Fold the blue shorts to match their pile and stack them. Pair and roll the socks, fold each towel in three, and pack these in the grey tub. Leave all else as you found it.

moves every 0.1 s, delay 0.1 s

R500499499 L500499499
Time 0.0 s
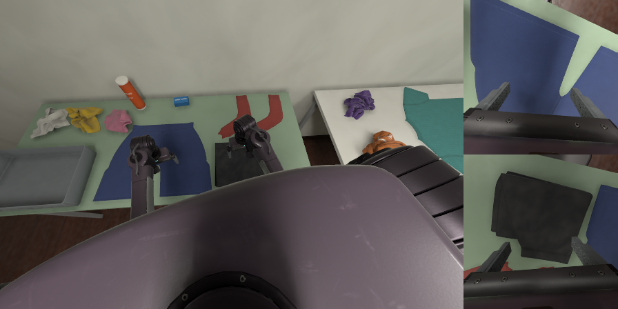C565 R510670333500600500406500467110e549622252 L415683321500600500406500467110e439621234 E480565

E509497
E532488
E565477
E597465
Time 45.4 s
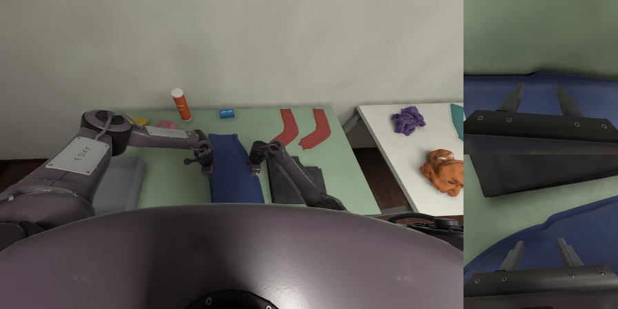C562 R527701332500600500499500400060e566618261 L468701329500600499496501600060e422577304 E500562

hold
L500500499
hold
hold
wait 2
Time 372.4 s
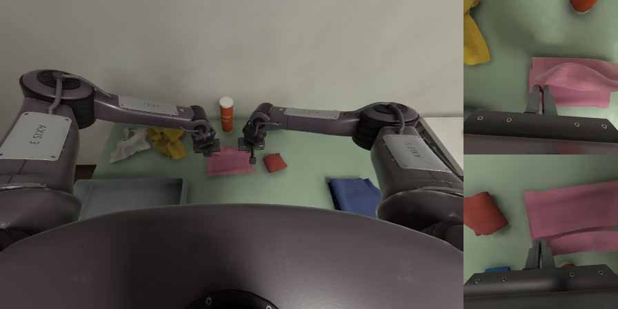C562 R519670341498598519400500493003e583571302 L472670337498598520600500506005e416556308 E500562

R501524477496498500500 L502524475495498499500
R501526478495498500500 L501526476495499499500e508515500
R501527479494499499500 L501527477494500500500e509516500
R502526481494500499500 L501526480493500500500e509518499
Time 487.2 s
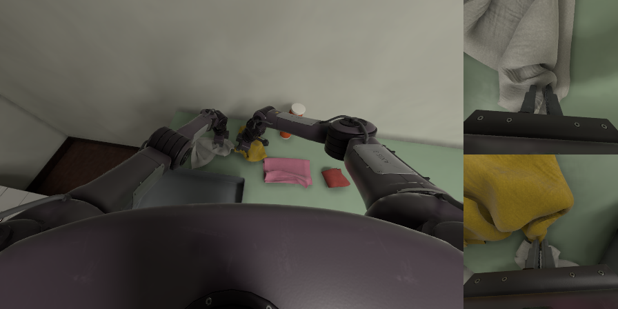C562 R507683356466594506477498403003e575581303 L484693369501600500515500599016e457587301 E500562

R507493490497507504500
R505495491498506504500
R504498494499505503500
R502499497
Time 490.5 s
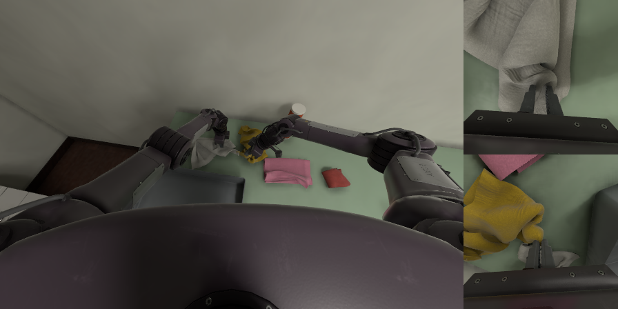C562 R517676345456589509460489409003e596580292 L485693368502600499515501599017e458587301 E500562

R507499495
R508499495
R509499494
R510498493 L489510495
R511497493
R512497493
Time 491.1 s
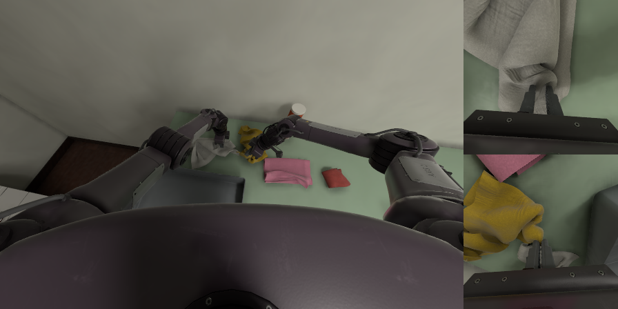C562 R518676344455589509460489409003e597579291 L485693368502600499515501599017e458587301 E500562

R513498493
R513498492 L487509496
R512497492
R512497492
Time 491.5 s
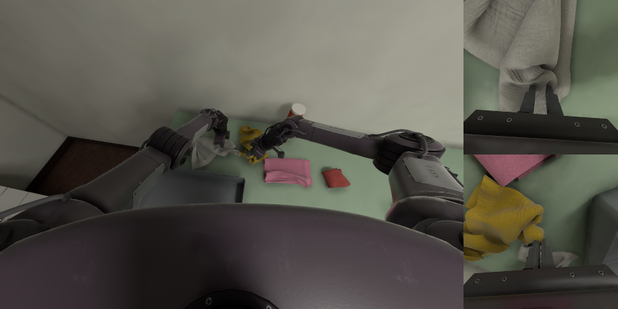C562 R520675342455589509460489409003e599579290 L485693368502600499515501599017e458587300 E500562

R512497493 L487509496
R511497493
R511498492 L487510496
R511498493
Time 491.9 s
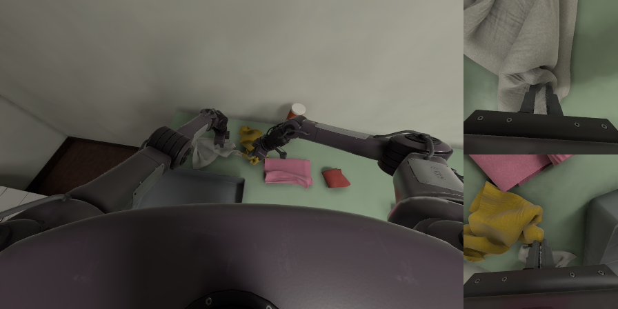C562 R521674341455589509460489409003e601578289 L485693368502600499515501599017e458587300 E500562

R512498493
R512497493
R511497493
R511498493
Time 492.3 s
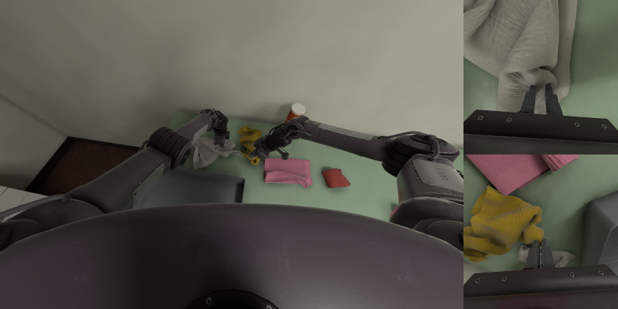C562 R523673340455589509460489409003e602577287 L485693368502600499515501599016e457587300 E500562

hold
R509499494
hold
R499500500500500500500
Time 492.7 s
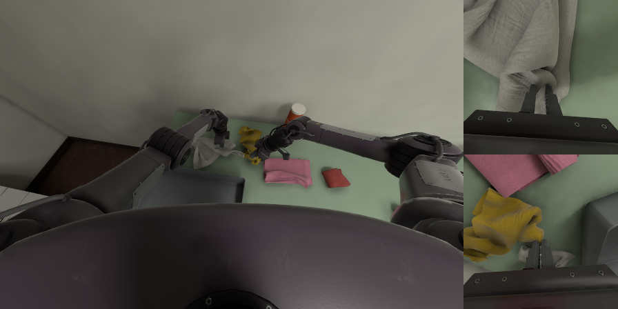C562 R523673340455589509460489409003e603577287 L485693368502600499515501599015e458587300 E500562

hold
hold
hold
hold
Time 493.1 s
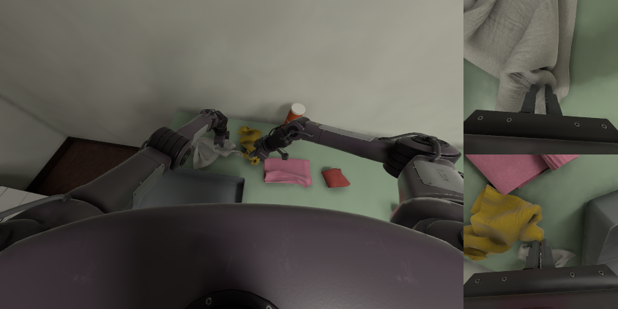C562 R522673341454588510460490409003e602578287 L485693368502600499515500599015e457587301 E500562

R504499497
hold
R504503497500498498500
R503509497501494497500
R502516497502490495500
R500521497503488494500
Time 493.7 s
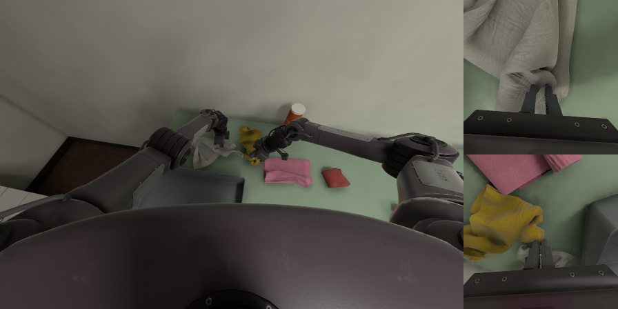C562 R522676340455589509465492407003e600579289 L484693368502600500515500599015e457587301 E500562

R499524498504486495500
R498525498505486495500 L488510495
R498521498504488495500
R498515498503491496500 L490511494
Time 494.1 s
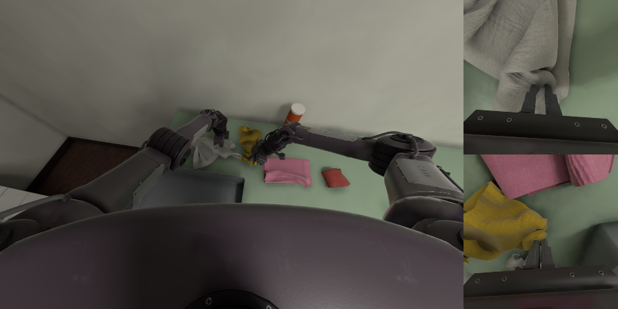C562 R521686340459591507483500401003e594582292 L484693369502600500515500599014e457587301 E500562

R499510499502495498500 L490510494
R500506498500498499500
hold
hold
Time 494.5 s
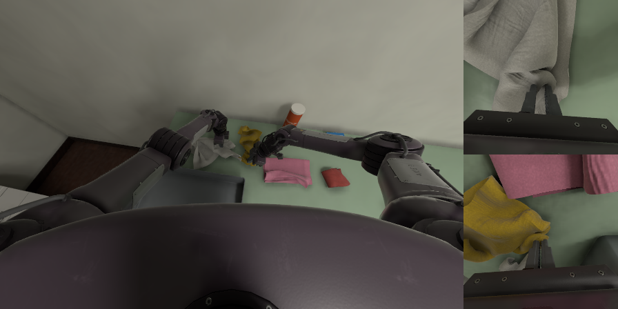C562 R521689340461592507489503401003e592583293 L484693369501600500515500599014e457587301 E500562

L490511494
L490510494500499501531
L490505494500499500500e491508497
L491499493499499499500e482516493
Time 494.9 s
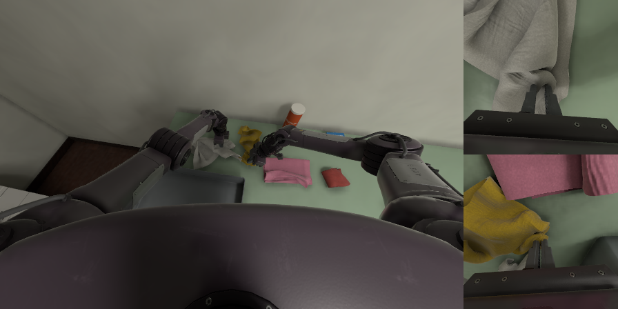C562 R521689340461592507489503401003e592583293 L484693369502600500515499599014e456588301 E500562

R500501499 L493490492499500496500
L496481490499500494500
L500478490499500494500
L503482490499499494500
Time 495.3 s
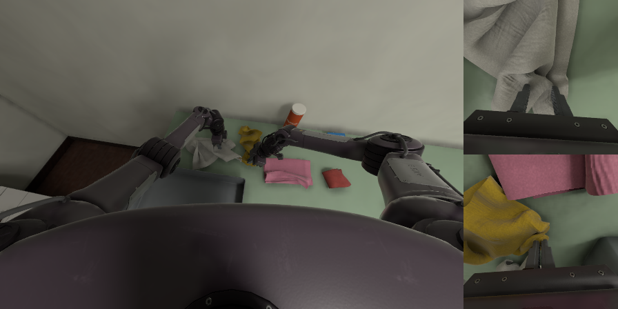C562 R521689338461592506489502401003e594582291 L483688365508600499515500599045e446596295 E500562

L504488491498498494500
L504492491497497495500
L505494489497495495500
L506496488497492495500
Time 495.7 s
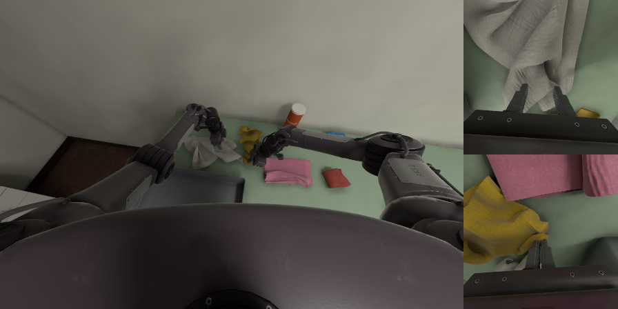C562 R521689339461592506489502401003e593582291 L485683362516599496511502599045e443599293 E500562

L507497486497490495500
L509497485497488495500
L510498484496486496500
L511498484495485496500
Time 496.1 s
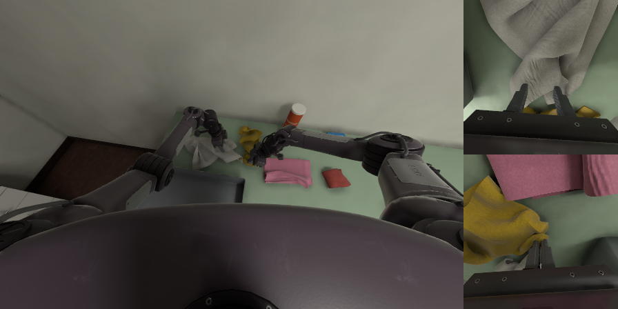C562 R521689339461592506489502401003e593582291 L488682356524597495495507600045e443604287 E500562

L510498486496487497500
L508499489497490498500
L504499493498494499500
hold
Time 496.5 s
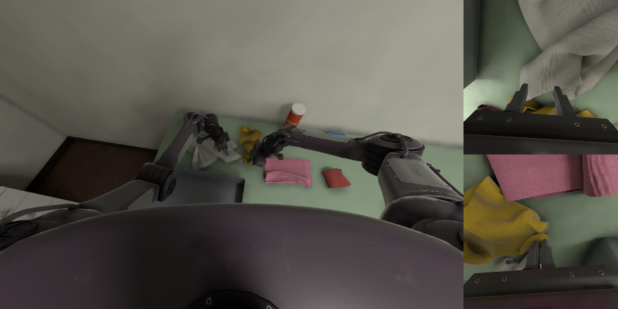C562 R521689339461592506489502401003e593582291 L492682351529596494477513597045e444608283 E500562

hold
L500500498501504499491
L501500498502509499500
L501500499503514499500
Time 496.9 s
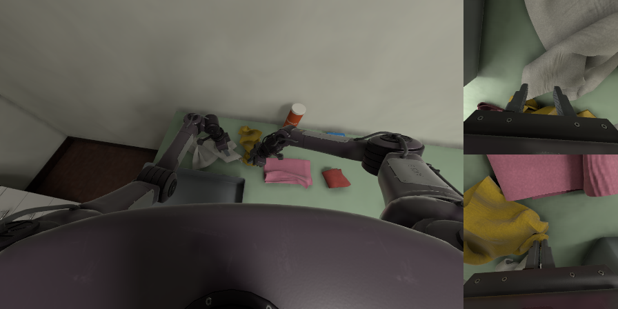C562 R521689339461592506489502401003e593582291 L493682351529595494480512597045e444607283 E500562

L502499500504517498500
L503499499504517498500
L503499499503516499500
L503499499503515499500
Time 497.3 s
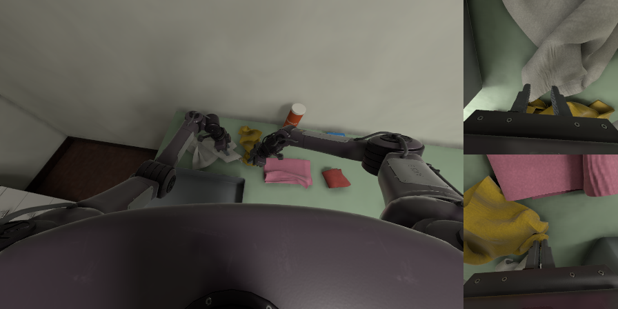C562 R521689339461592506489502401003e593582291 L494682351530595492505507600036e444604287 E500562

L504500499503514499500
L504500499503512499500
L504500499503511499500
L503500499502509499500
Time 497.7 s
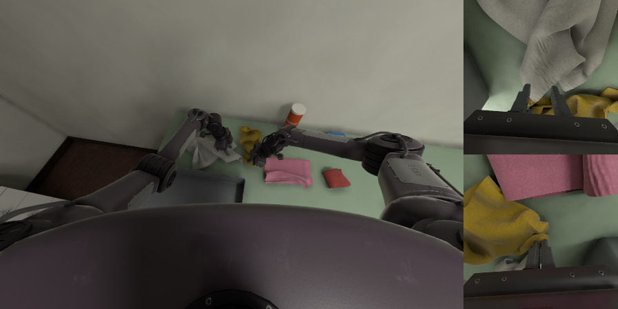C562 R521689339461592506489502401003e593582291 L496682351529595490525503597036e445602290 E500562

L503500499502508499500
L504500499501506499500
L504500499501505499500
L504501499501503500500
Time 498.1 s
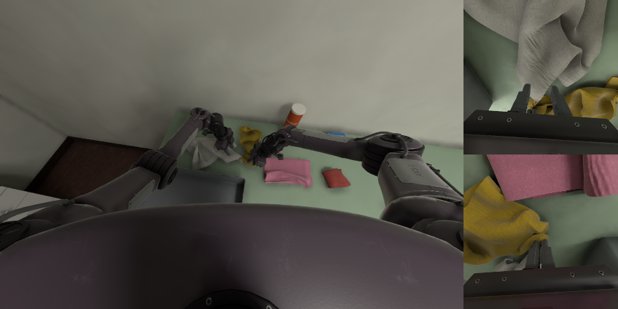C562 R521689339461592506489502401003e593582291 L498683352529595488536500593036e446600291 E500562

L504502499501502500500
L505505499
L504509500
L504514500
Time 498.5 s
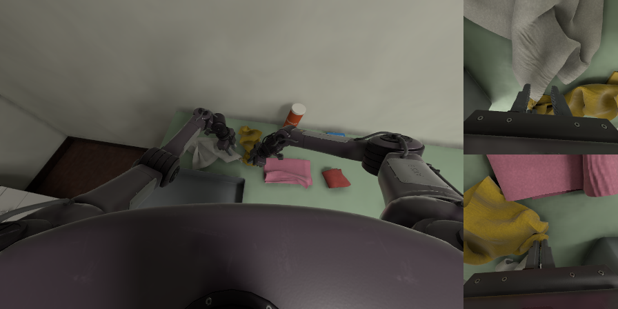C562 R521689339461592506489502401003e593582291 L500685352529595488539499592036e449598293 E500562

L505516500
L504513500
L502509499e511492504
L500504498e506497501
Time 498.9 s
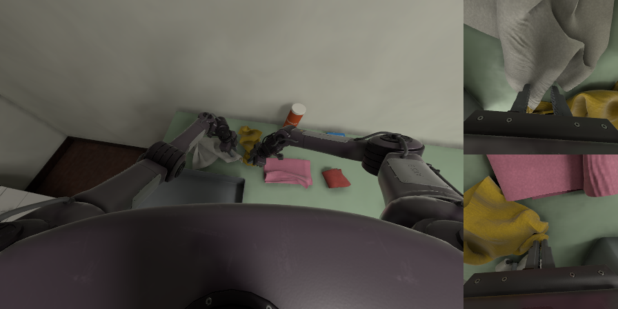C562 R521689339461592506489502401003e593582291 L502692353529595488539500592036e454595295 E500562

hold
hold
hold
hold
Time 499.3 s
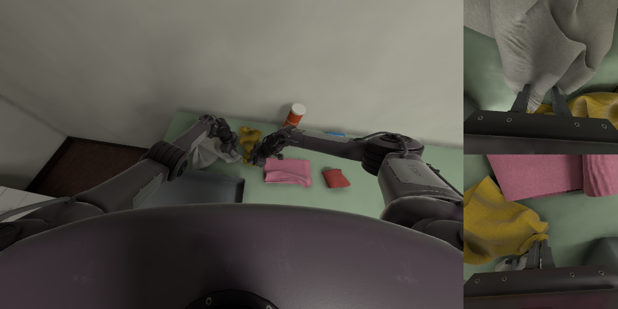C562 R521689339461592506489502401003e593582291 L502693353529595488539500592036e454595295 E500562

hold
L499500497
L499501497
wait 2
L499501497500500500497
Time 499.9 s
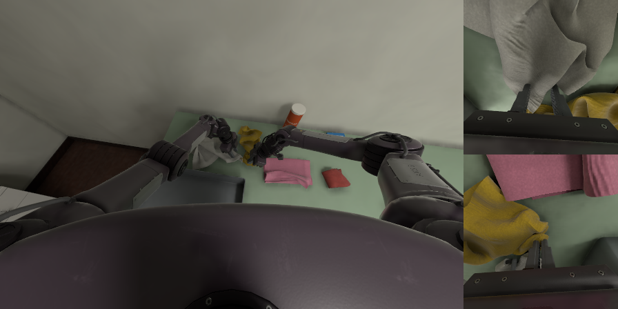C562 R521689339461592506489502401003e593582291 L503693353529595488539500592036e454595295 E500562

L499501497500500500490
L499500497500500500497
hold
L500500497500500500505
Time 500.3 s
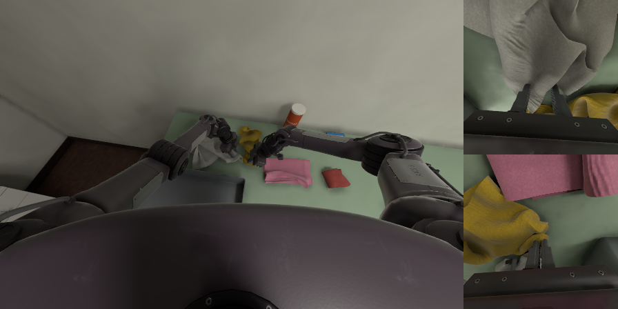C562 R521689339461592506489502401003e593583292 L502693353528595488539500592027e455594296 E500562

hold
hold
hold
hold
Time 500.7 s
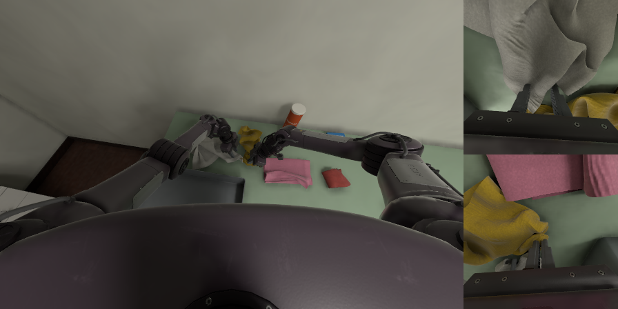C562 R521689339461592506489502401003e593582291 L503693353528595488539500592036e455594296 E500562

L499500496501500499464
hold
hold
hold
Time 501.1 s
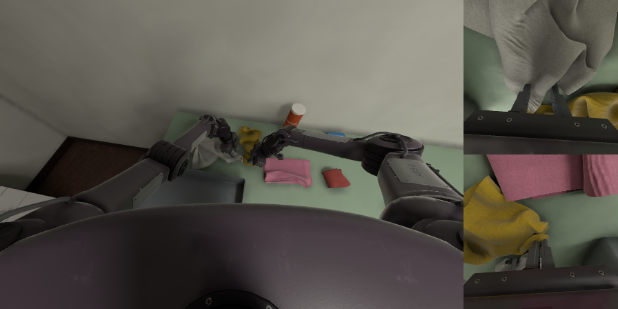C562 R521689339461592506489502401003e593582291 L503693353529595488539500592021e454595295 E500562

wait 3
L498501497
hold
L498500497
hold
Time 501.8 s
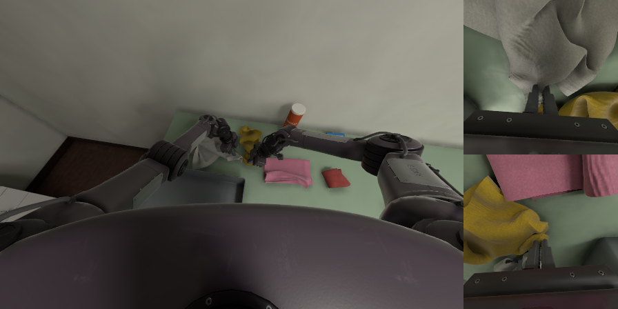C562 R521689339461592506489502401003e593583292 L503693353529595488539499592007e454595295 E500562

hold
hold
hold
L498501498
hold
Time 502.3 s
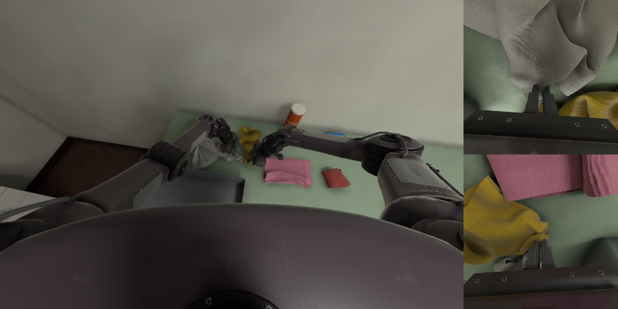C562 R521689339461592506489502401003e593582292 L503693353529595488539499592007e454595295 E500562

L498501497
hold
hold
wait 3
R500497500 L496497497500498500500
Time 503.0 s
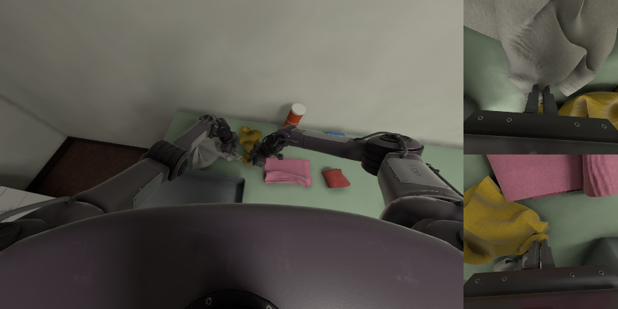C562 R521689339461592506489502401003e593583292 L503693353529595489539499592007e454595295 E500562

R499495501500501499500 L495493496500497500500
R499492502499502499500 L493489494500496500500
R499489502499502499500 L492485494499494499500
R499488502500502499500 L492484494499494499500
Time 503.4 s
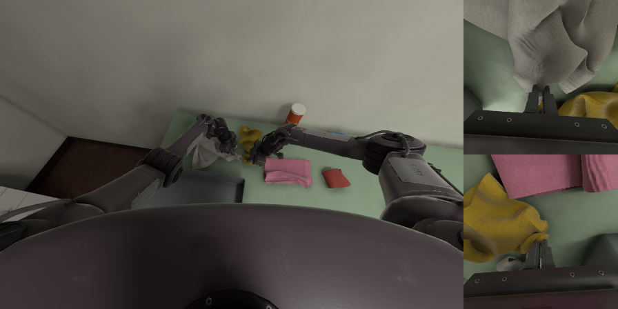C562 R521686340462592506487501401003e594581291 L500689351530595490533499595007e448601290 E500562

R499489502500502499500 L493484494500494499500
R499490502499502500500 L492485495500494499500
R499490502499502500500 L492486496500494499500
R499492501499502499500 L494489497500495499500
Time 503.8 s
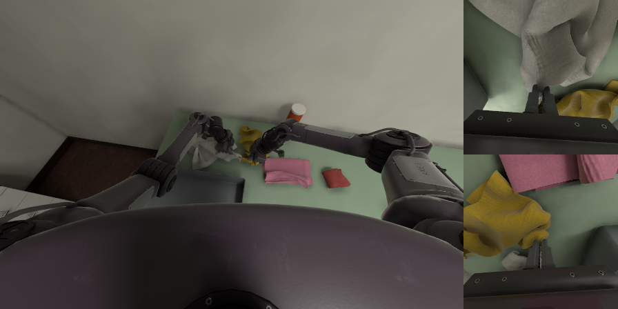C562 R521682341463593507484501401003e594580292 L497683350532594493524499597006e443606285 E500562

R499494501 L496492496
R500496500500501500500e498496504 L497495498500499500500
hold
hold
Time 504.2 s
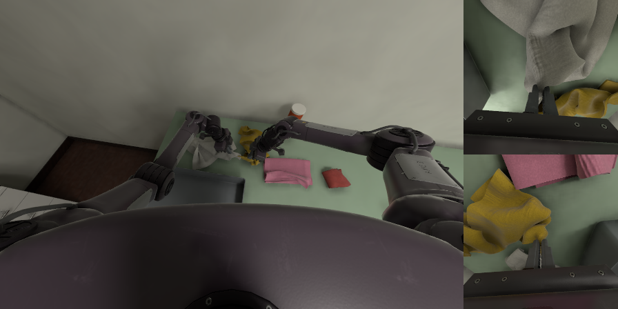C562 R521680342463593507482500402003e595578293 L496681350533594494522499598006e442607284 E500562

hold
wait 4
L497499499500499500500
L496499499
L494499500
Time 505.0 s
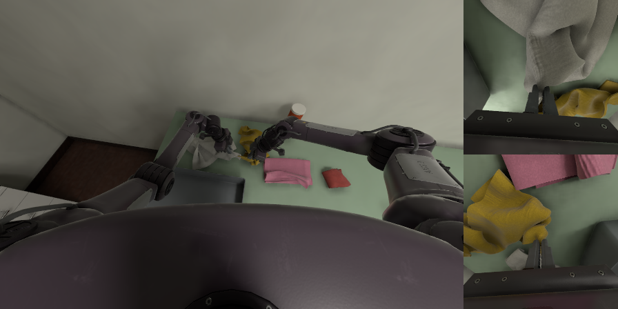C562 R521680342463593507482500402003e595578293 L496681350533594494521499598006e442607284 E500562

L493499500
R500500499 L493499500
L492499500
L491499501500499501500
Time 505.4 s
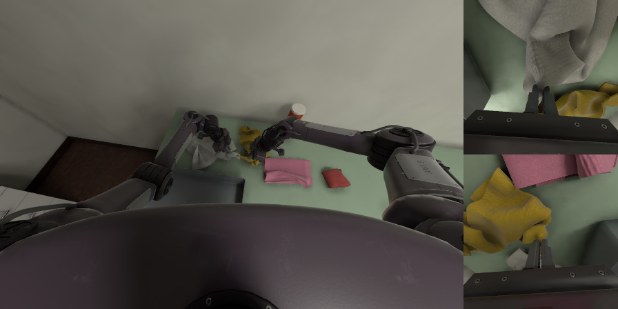C562 R520680342462592507482500402003e595578293 L494681350534594494521499598007e441607284 E500562

L491499501
L491499501
L490499501
L489499502
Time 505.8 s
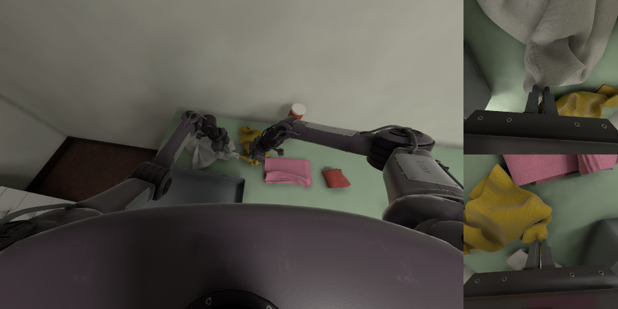C562 R520680342462592507482501402003e594578293 L493681350535594493521499598007e440607284 E500562

L488499502500499502500
L487499502
L487499502
L486499503
